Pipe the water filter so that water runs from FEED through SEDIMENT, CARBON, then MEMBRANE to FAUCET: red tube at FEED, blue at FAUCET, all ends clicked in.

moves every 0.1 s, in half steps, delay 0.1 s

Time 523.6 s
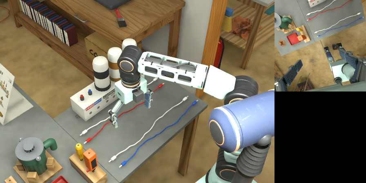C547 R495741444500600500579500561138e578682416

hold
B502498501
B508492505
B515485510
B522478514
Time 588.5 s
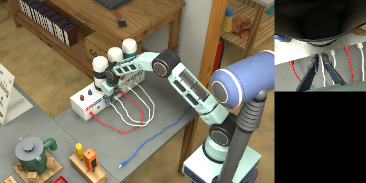C547 R463843552486598515571500571014e529724498

hold
hold
R502498498500500500522
hold
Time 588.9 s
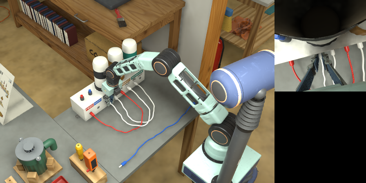C547 R463843552485598515571500571014e530723498

hold
hold
R500498498
R503486495500502500500
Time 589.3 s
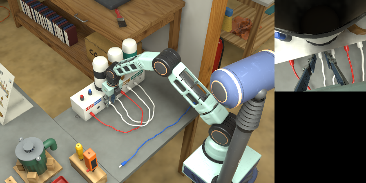C547 R463843552485598515571500571036e530723498

R511472492500506500500
R529456488500512500500e524458482
R547448487500518500500e533446477
R568458494500526500500
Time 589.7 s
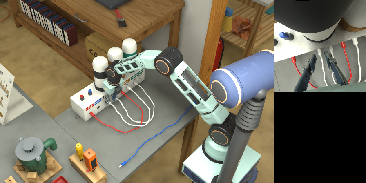C547 R466837550486598515574500567036e533717496

R581478502500530500500
R594488506500536498500
R598492510500538498500
R601494511500538500500
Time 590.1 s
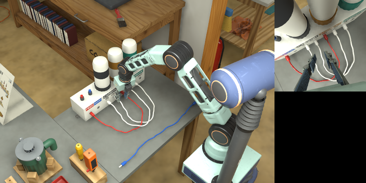C547 R483830550489598519587500549036e540706490

R601494511498538500500
R601496511498538498500
R600500510500538498500
R598504510500536498500
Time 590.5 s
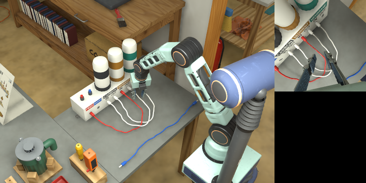C547 R506829552495598520598501521036e547700487

R598506510500536498500
R599506512500538498500
R601506511500538498500
R602508509500538500500
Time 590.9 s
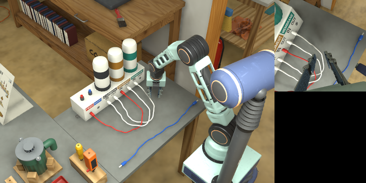C547 R527830554501598521600500493036e552697486

R600508510500538500500
R600508510500538498500
R598510510500538498500
R598514510500536500500
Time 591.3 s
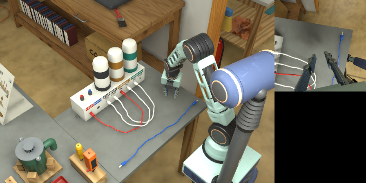C547 R550832556507598520593501464036e557695488

R595516510500536500500
R594518508500536498500
R586516510500532498500
R566512509500524500500
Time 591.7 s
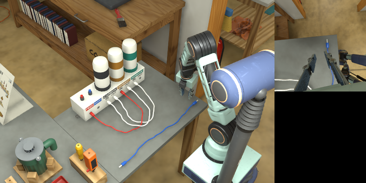C547 R571835558512598517580501440036e561697493

R543508506500516500500
R520504501500508498500
hold
hold
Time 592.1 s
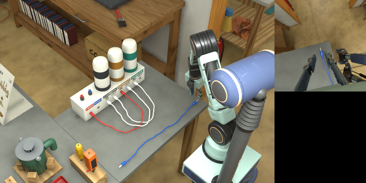C547 R582837559514598515571500430036e563698497

hold
R497512496
R495528493
R495544491500502500500
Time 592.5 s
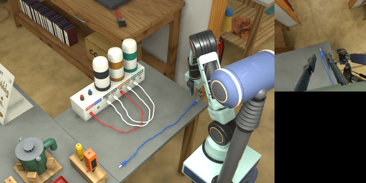C547 R581838559515598515571500430036e563699497

R497552490
R497546492
R497536496
R500520500
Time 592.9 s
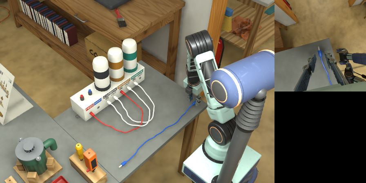C547 R580848557515598515570500429036e560704504

R502512500
hold
hold
R498504500500500500464
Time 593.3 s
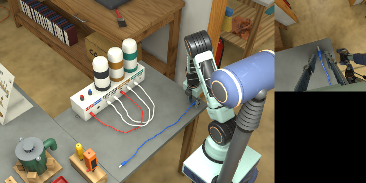C547 R581851557515598515570500429036e560705506

hold
hold
hold
hold
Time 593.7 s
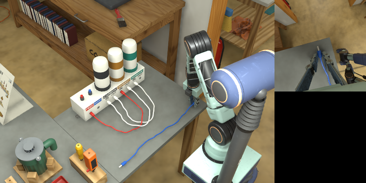C547 R580851557515598514570499429015e560706506

R500502500
R500496500500498502500
R500484500500494500500
R496468501500486500500
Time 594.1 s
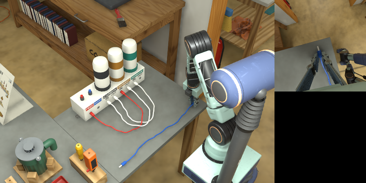C547 R580851557515598515571500430014e561705506

R490456503500478500500
R479454511500470500500
R462458520500466500500
R449464526500464500500
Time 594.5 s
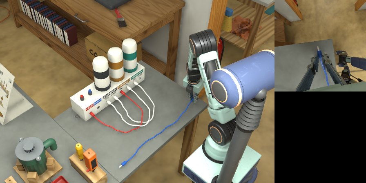C547 R578843558512598517581501442014e564700500

R439472527500462500500
R436476530500462500500
R438478529500464500500
R438478531500464500500
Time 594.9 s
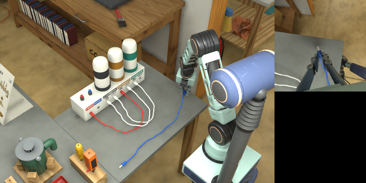C547 R566836564507598520594500467014e564698497

R438482529500464500500
R438488529500464500500
R436496530500464502500
R436504532500464502500
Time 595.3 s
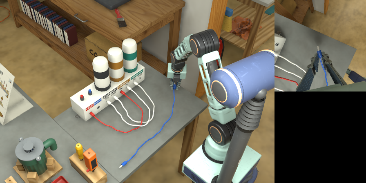C547 R552832571502598521600499494014e564699498

R434510532500464500500
R436512530500464500500
R436512530502464502500
R438514531502464502500
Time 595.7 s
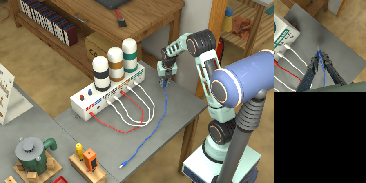C547 R537834578496598520598499522014e562704505

R440516531500464502500
R444518530500464500500
R450520534500462500500
R458522532500464502500
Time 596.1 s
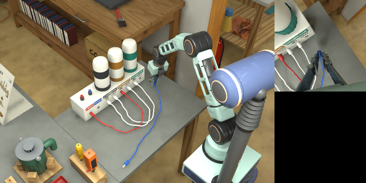C547 R524837585491598518588500548014e561712513

R466522529502468502500
R477518524502476502500
R484512514500484502500
R493508509500490500500
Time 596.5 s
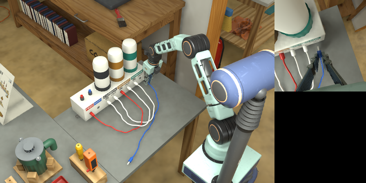C547 R516842591486598515574500568014e561720520

R496502503
hold
hold
hold
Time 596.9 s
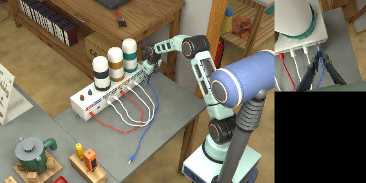C547 R515843592485598515571500571014e562722521

R497500505
R491500507
R487500510
R488498512
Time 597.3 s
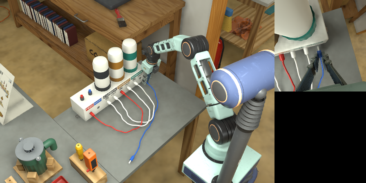C547 R514843593485598515571500571014e561723522

R488500514
R484500516
R479498521502500502500
R475498524505500503500
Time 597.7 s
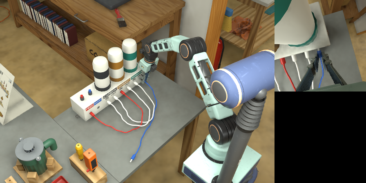C547 R511843596486598514571500571014e559726523

R474498526507500505500
R468498531507500507500
R474496526
hold
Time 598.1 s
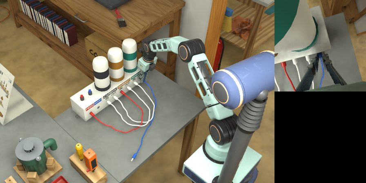C547 R509843598485598514571501571015e558729524

hold
hold
R486496514507500503500
R493496507504500501500
R498496502502500502500
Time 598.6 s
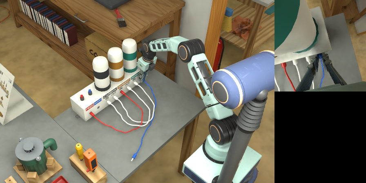C547 R509843598486598514571500571014e558729524

R502496498
hold
R502496498
hold
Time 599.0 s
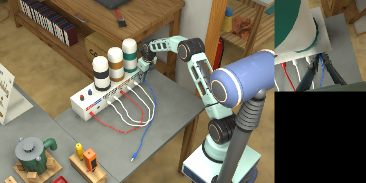C547 R509843598485598515571500571014e558728524

hold
R502496498500500500521
hold
hold
hold
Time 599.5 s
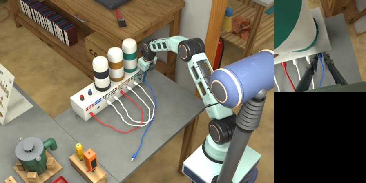C547 R509842598485598515571500571028e558727524

hold
hold
R504494497500498500500
R507480493500496500500
R511462480500492500500
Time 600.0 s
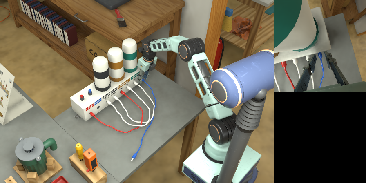C547 R510842597485598514570500571035e559727524

R513448464500486500500
R510452442500478500500
R500468419500470500500
R492484406500466500500
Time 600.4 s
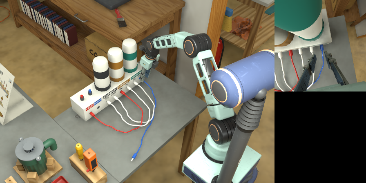C547 R512832589483598513562500578036e564716518

R487490399500464498500
R485494397498464498500e520464471
R485496397498462500500
R489496399498462500500
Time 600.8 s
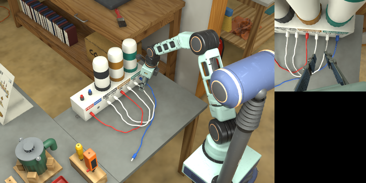C547 R509830567481598509539499592036e568706510

R487498395498462498500
R487502395498462498500
R487504401498464500500
R487506399498464500500
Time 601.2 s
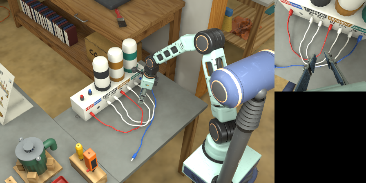C547 R506829544479598503511499599036e570700503

R485506397500462500500
R487508397498462500500
R487506395498462500500
R487506395498462498500
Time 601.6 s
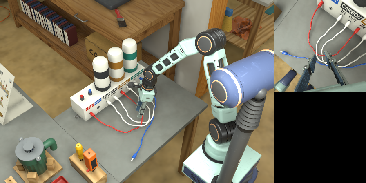C547 R504831522479598497482499598036e570696498

R487506395500462498500
R487508395500462500500
R487506397498464500500
R487506397498464500500
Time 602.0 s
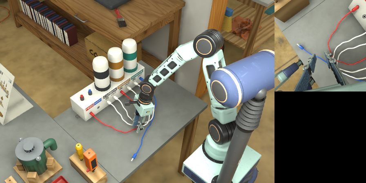C547 R501832499482598492455499589036e566694493

R487506399498464500500
R490504419498470500500
R494504446498480500500
R495502468500488500500
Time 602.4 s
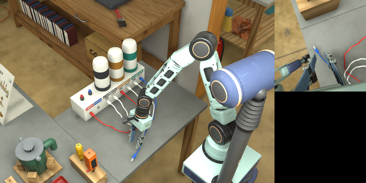C547 R498833478484598487433499574036e561694489

hold
hold
hold
R500510502498494500500
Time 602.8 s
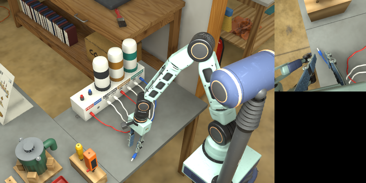C547 R497834474485598486429499571036e560694488

R502520502498486500500
R503534504500478500500
R503542506502470500500
R503546506500470500500
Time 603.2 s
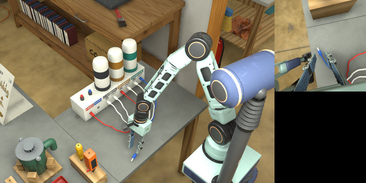C547 R498838474487598484423500563036e557698492

R505548505500474500500
R502544502500484500500
R500536500
R500524500
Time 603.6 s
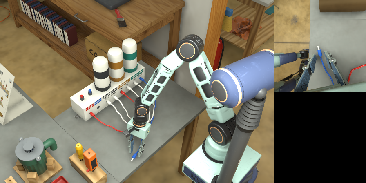C547 R499848475490598481412500548036e551705499

R500512500
R500504500
hold
hold
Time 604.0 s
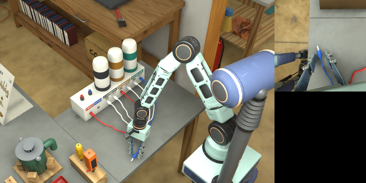C547 R498851475490598482412500547036e548707499

R500504500500500500490
R500504500500500500490
R500504500500500500490
R500504500500500500490
R500504500500500500490
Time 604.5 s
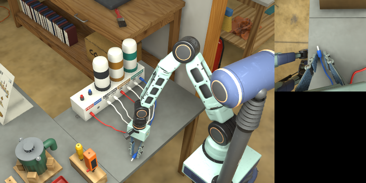C547 R498851475490598482412500547025e548707499

R500504500500500502481
hold
R500502500500500500500
hold
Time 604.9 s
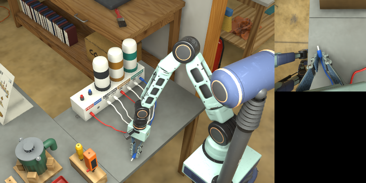C547 R499851475490598482412499547014e548707499

hold
R500496500500502500500
R500488500500506500500
R498474502500514500500
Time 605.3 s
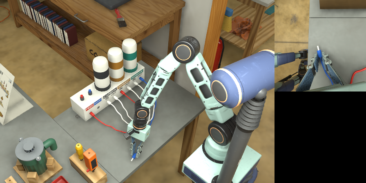C547 R499851475490598482412500548014e548707499

R497458505500524500500
R492454511500530500500
R485460520500534500500
R478470531498536500500
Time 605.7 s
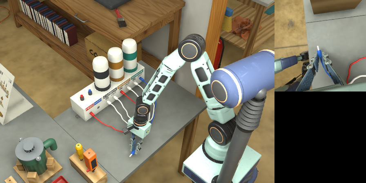C547 R498843476487598484421499562014e554701495

R474476542500536500500
R471478549500536500500
R469480549500538500500
R467480549500538500500
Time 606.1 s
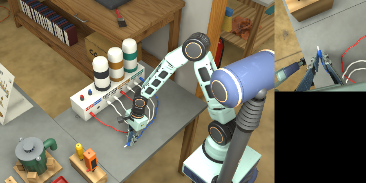C547 R492837485483598488441500581014e556698493

R469480547500536500500
R469482547502536500500
R470484547502536502500
R469490549500536502500
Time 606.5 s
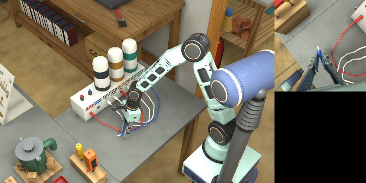C547 R485833495481598493466500594014e555698491

R467498551500538500500
R467506551500538500500
R469508549502536500500
R471510549502534502500
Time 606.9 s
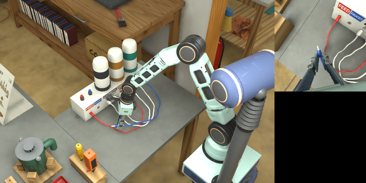C547 R478832507479598498494500600014e550700491

R469512547500536502500
R469510547500536500500
R469510549502536500500
R467512549502538502500
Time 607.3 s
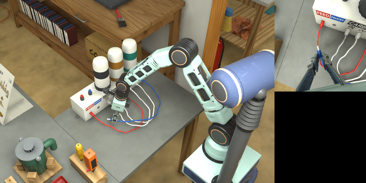C547 R472835517480598504521500598014e544704491

R468514545500538502500
R471516539500536500500
R472518532500534500500
R474520528502534502500
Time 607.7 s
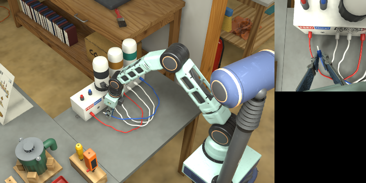C547 R465838527482598510548500588014e535711490

R475520526502534502500
R479516519500526500500
R486510512500518500500
R493506507
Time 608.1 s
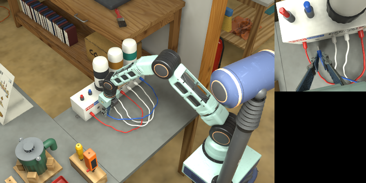C547 R459842533485598514567500574014e528717489

hold
R500500502500502500500
hold
hold
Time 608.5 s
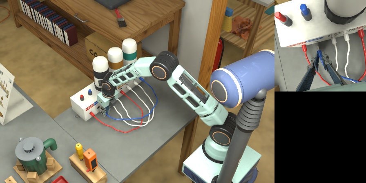C547 R458843534485598515571500571014e527718488

R491500509
R485500518
R483502519500502500500
R486502514
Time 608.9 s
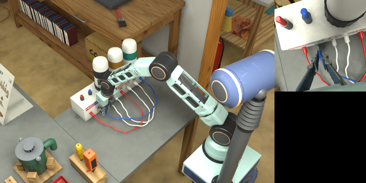C547 R457843536485598515571500571014e526720489

R486500514
R484500516
R479498521502500502500
R474498528505500505500
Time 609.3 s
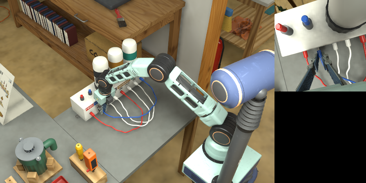C547 R454843538486598514571500570014e524723491

R472498528
R465498535507500509500
R466498533
R477496524
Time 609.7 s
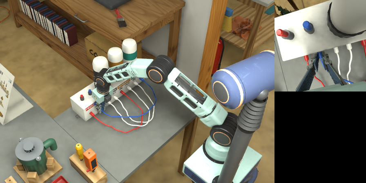C547 R451843541486598514571500570014e523727492

hold
hold
R486496514505500505500
R493496507502500502500
R498496502
